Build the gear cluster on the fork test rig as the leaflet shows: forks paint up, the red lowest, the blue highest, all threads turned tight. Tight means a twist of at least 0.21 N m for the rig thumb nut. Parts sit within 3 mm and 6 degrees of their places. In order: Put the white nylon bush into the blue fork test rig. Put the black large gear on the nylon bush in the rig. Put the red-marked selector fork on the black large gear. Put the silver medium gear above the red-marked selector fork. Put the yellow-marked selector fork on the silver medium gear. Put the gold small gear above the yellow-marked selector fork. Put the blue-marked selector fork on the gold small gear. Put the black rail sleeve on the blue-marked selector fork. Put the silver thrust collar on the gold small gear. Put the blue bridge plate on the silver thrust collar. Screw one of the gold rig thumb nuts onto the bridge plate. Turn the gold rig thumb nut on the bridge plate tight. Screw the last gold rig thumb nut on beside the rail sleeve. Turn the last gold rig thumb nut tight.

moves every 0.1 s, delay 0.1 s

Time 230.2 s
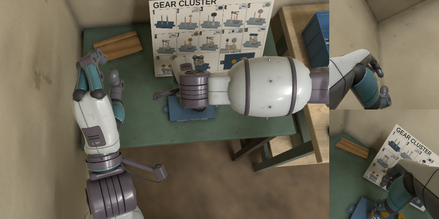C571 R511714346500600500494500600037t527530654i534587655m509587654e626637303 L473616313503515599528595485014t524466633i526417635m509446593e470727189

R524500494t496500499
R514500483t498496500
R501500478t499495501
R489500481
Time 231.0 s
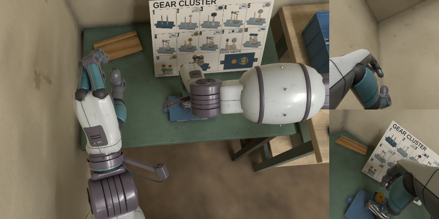C571 R517714340500600500493500600041t517525654i534587655m509587654e632638302 L474616313503515599528595485014t524466633i526417635m509446593e470727189

Rt506504500
Rt506505500
Rt505506499
Rt504507499
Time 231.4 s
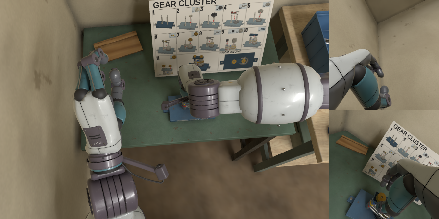C571 R516714339500600500493500600042t521524654i534587655m509587654e632637302 L474615313503515599528595485014t524466633i526417635m509446593e470727189

Rt504508499
Rt504508499
Rt503509499
R498499501t501503500i499498500m500497500
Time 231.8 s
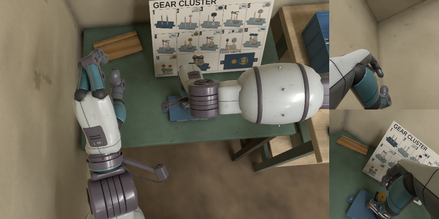C571 R516714339500600500493500600041t522525653i534587655m509587654e632637302 L473615313503515599528595485014t524466633i526417635m509446593e470727189

R498499498501500500500t500506499m500498499
R498500495502495500500t500511498i499496499m500496499
R499500493503482501500t501517497i499494499m500494498
R500500493502470501500t502516496i499493498m500494498e529492496
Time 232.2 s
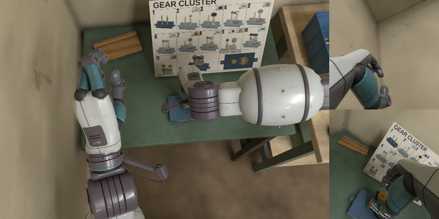C571 R516714338500600501491499600035t521529653i533585654m509585654e632637302 L473616313503515599528595485014t524466633i526417635m509446593e470727189

R502499497501465501500t502513497i500494499m500494499e531487495
R501499500500469501500t499494502i501505501m500504502
R500499502500482501500t498490503m500506503
Rt498490503m500506502
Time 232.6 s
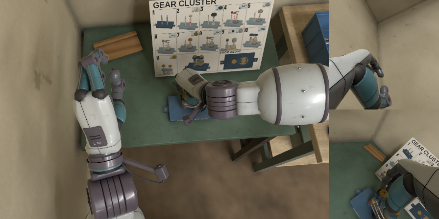C571 R516714336499600504449496586021t523538652i533580653m509580653e643633300 L474615313503515599528595485014t524466633i526417635m509446593e470726189

R499500501t499497500m500502500
Rt500501499
hold
Rt500503500m500499500
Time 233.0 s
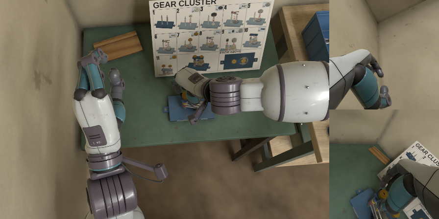C571 R516714336498600504445496583034t521530653i534585654m509585654e644633300 L473616313503515599528595485014t524466633i526417635m509446593e470727189

Rt500505500i500497500m500495500
Ri500496500
Rt500505500i500496500m500495500
Rt500499500i500496500m500495500
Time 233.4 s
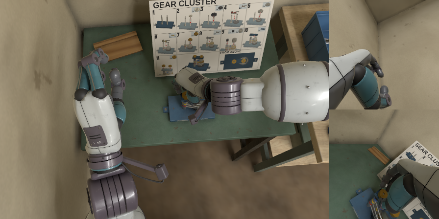C571 R516714336498600503445496583027t521534653i534582654m509581654e644633300 L473616313503515599528595485014t524466633i526417635m509446593e470727189

Ri500496500m500495500
Ri500496500m500495500
Ri500496500m500500499
Ri500496500
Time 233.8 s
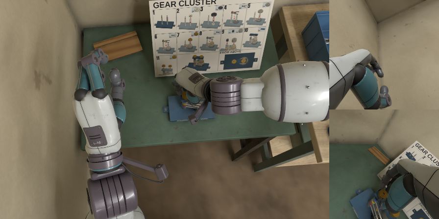C571 R516714336498600503445496583022t521533653i534577654m509576655e644633300 L473616313503515599528595485014t524466633i526417635m509446593e470727189

Ri500496500m500501500
Rt500504500i500499500m500498500
Rt501510498i499497499m500495499
R500500500500501500500t501511497i499496498m500495498
R500500500499510500500t501512497i499494498m499494498
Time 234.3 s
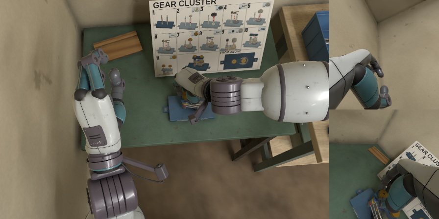C571 R516714336498600503445496583019t521536653i534575655m509576654e644633300 L473616313503515599528595485014t524466633i526417635m509446593e470727189

R500500500499522500500t501514496i499493497m499493497e485506503
R500500500500529500500t501514496
R500499500500531499500t503516495i498492497m500493497
R500499500500532499500t504518495i498491497m500492497e469508505
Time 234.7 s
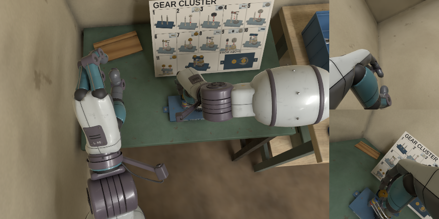C571 R516714336498600503473497596017t519537652i534574654m509575654e639635301 L473616313503515599528595485014t524466633i526417635m509446593e470727189

R500499501501532499500t505520494i498490497m500491496
R500499500501532499500t504518495i498491497
R500499500500531498500t505520494i498490497e466509502
R500499500500522498500
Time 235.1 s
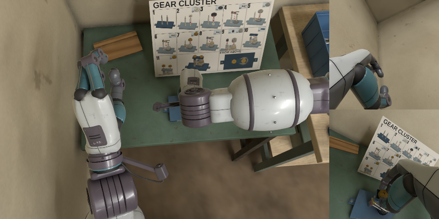C571 R516714336499600503518497598016t519538652i534574654m509575654e627640302 L473616313503515599528595485014t524466633i526417635m509446593e470727189

hold
Ri498491497m499490496
hold
R501499500500501500500
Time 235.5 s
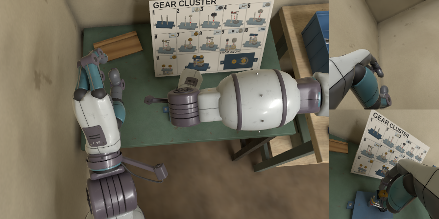C571 R516714336501600503531497595016t518538652i534573654m509575654e621641302 L473616313503515599528595485014t524466633i526417635m509446593e470727189

R501499500500507500500t508520494
R501499500500515500500
R501499500500520499500
R501499500500521499500e478506499
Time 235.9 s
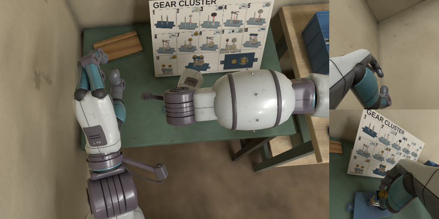C571 R516714336500600503544497590015t519538652i534573654m509574654e618643302 L473616313503515599528595485014t524466633i526417635m509446593e470727189

R501499500500522499500e477496501
R501499500500521499500e476485503
R501499500500515499500e483486503
hold
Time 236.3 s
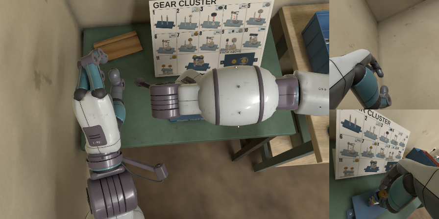C571 R515714336502600502568497573015t518538652i534573654m509575654e609642303 L473616313503515599528595485014t524466633i526417635m509446593e470727189

hold
Rt510520494
Rt509517495i498493497m499491496
Rt504507499i499497499m500496499e500495500
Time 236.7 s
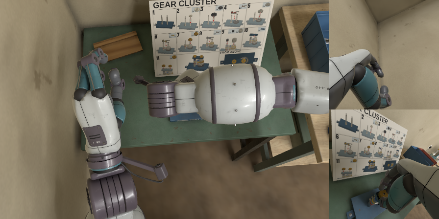C571 R515714336502600502570497572015t518538652i534573654m509575654e607640303 L473616313503515599528595485014t524466633i526417635m509446593e470727189

R501498500t499500500i500501500m500501500
Rt500499500e499492501
R501499499500499500500i500501500m500501500
R501499499500485500500t501500500m500501500e512483503
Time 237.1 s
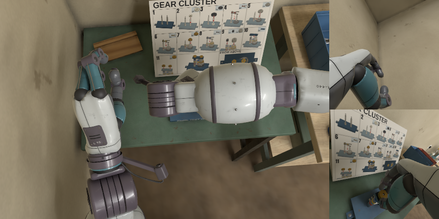C571 R516714336502600502570497571020t518535653i535575654m509576654e607638303 L473616313503515599528595485014t524466633i526417635m509446593e470727189

R501500500500467501500t500499500i500502500m500503500e529476504
R501500500500456501500t501495500i499506500m500507500
R502501499499453501500t502495500i499508500
R501500500500452501500t503496500
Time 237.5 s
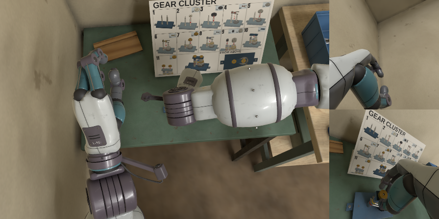C571 R516714336502600503530497595027t519532653i534579654m509581654e616631304 L473616313503515599528595485014t524466633i526417635m509446593e470727189

R500499501500452502500t502500500
R500500500499452502500t501502500e549490493
R501499500499453502500
R501498500500467502500m500501500
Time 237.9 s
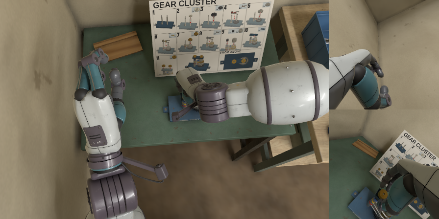C571 R516714336500600503463497593031t521531653i534584654m509583654e635627303 L473616313503515599528595485014t524466633i526417635m509446593e470727189

Re514496497
R499499500
hold
hold
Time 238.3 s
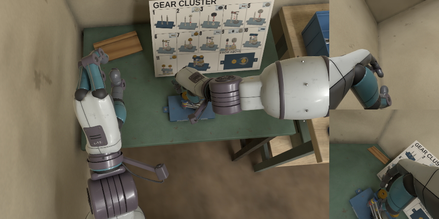C571 R516713336498600503445497584031t521532653i534584654m509584654e642624301 L473616313503515599528595485014t524466633i526417635m509446593e470727189

hold
Rt500502500i500499500m500498500
Rt500504500i500496500m500495500
hold
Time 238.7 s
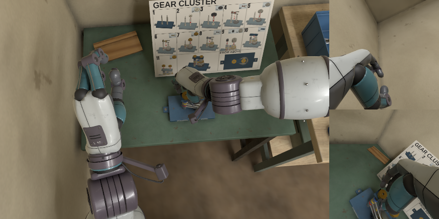C571 R516714336498600503445497584029t521533653i534583654m509583654e642624301 L474616313503515599528595485014t524466633i526417635m509446593e470727189

Rt500503500i500496500m500495500
Rt500498500i500496500m500495500
Ri500496500m500495500
Ri500496500m500495500
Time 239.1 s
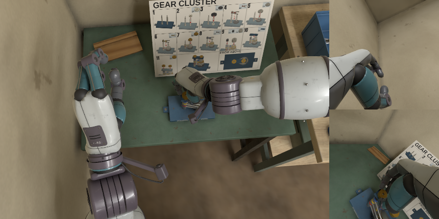C571 R516714336498600503445497584023t521534653i534578654m509576654e642624301 L473616313503515599528595485014t524466633i526417635m509446593e470727189

Ri500496500m501500500
Rt501503500i499500500m500499499
Rt501511498i499497499m500496498
Rt501514497i499496498m499494497
Rt501513497i499494498m500493497
R500500500500504500500t502515496i499492498m499492497
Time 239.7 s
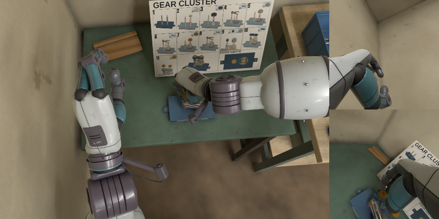C571 R516714336498600503445497584019t521536653i533576654m509574654e642624301 L473616313503515599528595485014t524466633i526417635m509446593e470727189

R499500499500516500500t502516496m500491497
R499501498500526500500t502518495i499491497m499490496e481509504
R499501498500531500500t503521494i498490496m499489495
R499501499500532499500t505523493i498489496m499488495
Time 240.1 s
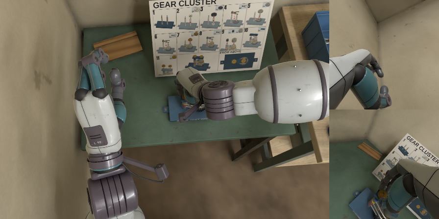C571 R516714336498600503468497595016t518537652i534574654m509574654e638627302 L474616313503515599528595485014t524466633i526417635m509446593e470727189

R499500499500532499500t507524493i497488496m500487494e468508504
R500500499500532499500t508523493m500486494
R501500499500532499500t510523493
R501501499500528498500i498491497m498484493e470508502
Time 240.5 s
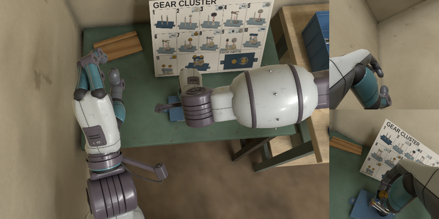C571 R515713336498600503512497599015t515539652i534572654m509575655e627631303 L473616313503515599528595485014t524466633i526417635m509446593e470726189

R501501499500516498500
Rt513522493
hold
hold
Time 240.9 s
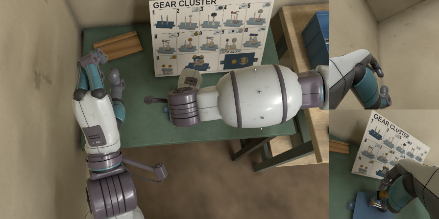C571 R515713336500600503531497595014t515539652i534572654m508576655e619633304 L473616313503515599528595485014t524466633i526417635m509446593e470727189

R502501499500510499500
R502501499500518499500t514522493i497490496m500483492
R502502499500515499500
hold
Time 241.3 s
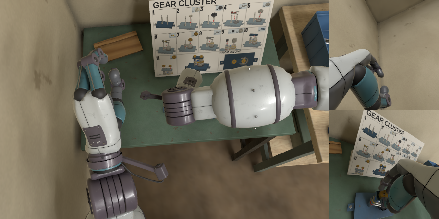C571 R515713336501600503543497590014t515539652i535572654m509576655e616634304 L473616313503515599528595485014t524466633i526417635m509446593e470727189

Rt515522493m499481491
hold
Rt512517495i497492497m499485493
R502501499t504506499i499497499m499495498
Rt499500500i500501500m499500500
Rt500499500m500501500
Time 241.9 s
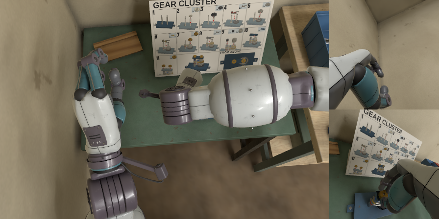C571 R515713336501600503545497589015t515539652i535572654m509577656e615635304 L473616313503515599528595485014t524466633i526417635m509446593e470727189

hold
Rt501499500i499500500m500501500
R501499499t501497500i499501500m500503500
R503489499500499500500t503493500i500508499m500508499
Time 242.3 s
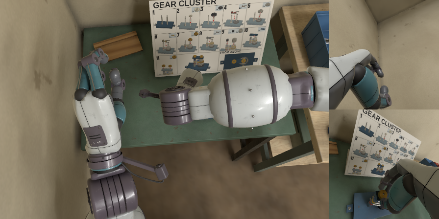C571 R516713336501600503546497589019t515537652i535575654m509578656e615635304 L473616313503515599528595485014t524466633i526417635m509446593e470727189

R507479497500496501500t504489501i500513499m500509499e514485501
R522478489499487501500t504492501i499513500m500508499e537480500
R538486481499478500500t503496501i499506501m500504500e560482496
R549494477498473500500t502500501i499501501e574486490
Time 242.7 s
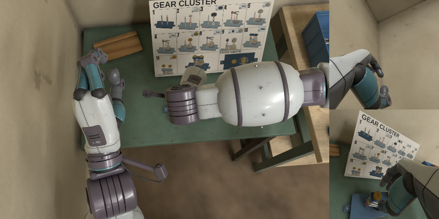C571 R519707334500600503539497592040t519527653i535588654m509588655e622630304 L473615313503515599528595485014t524466633i526417635m509446593e470726189

R551496477498471501500e579487484
R550497477498471501500e580488478
R549500475498471500500e579490472
R548498476498471500500e576490466
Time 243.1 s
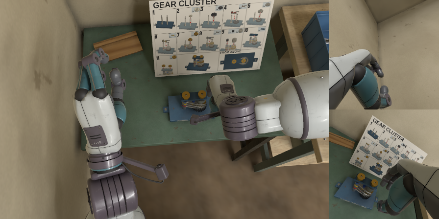C571 R539705324500600502499498600041t521527654i534589655m509589655e653624298 L474616313503515599528595485014t524466633i526417635m509446593e470727189

R546497477498473501500e571490462
R537499481498478501500
R526499487498485501500
R513500494499492500500
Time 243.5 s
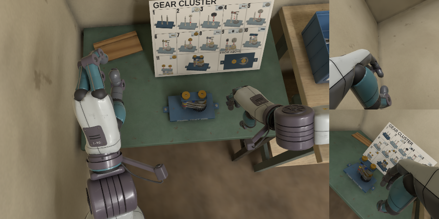C571 R557703315499600501463499593041t521527654i534589655m509589655e680621284 L474616313503515599528595485014t524466633i526417635m509446593e470727189

R504501499499497500500
hold
hold
hold
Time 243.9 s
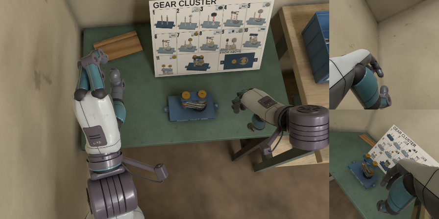C571 R560703314499600500456500590041t521527654i534589655m509589655e685620280 L473616313503515599528595485014t524466633i526417635m509446593e470727189

hold
hold
R500501500
hold
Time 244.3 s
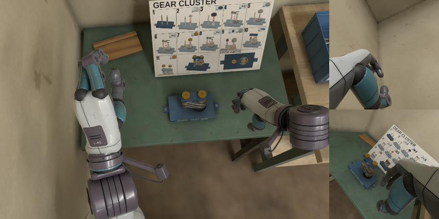C571 R561703313499600500456500590041t521527654i534589655m509589655e685620280 L474615313503515599528595485014t524466633i526417635m509446593e470727189

hold
hold
hold
hold
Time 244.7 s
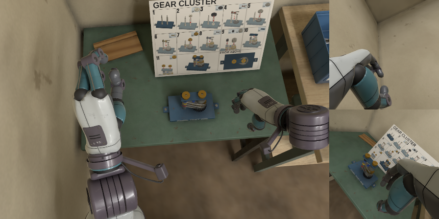C571 R561704313499600500456500590041t521527654i534589655m509589655e685620280 L473616313503515599528595485014t524466633i526417635m509446593e470727189

hold
hold
hold
hold
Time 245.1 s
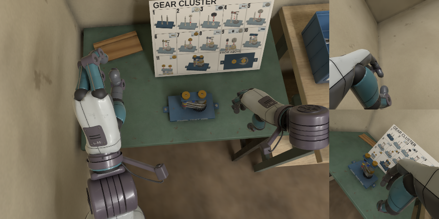C571 R561704313499600500456500590041t521527654i534589655m509589655e685620280 L473616313503515599528595485014t524466633i526417635m509446593e470727189

done
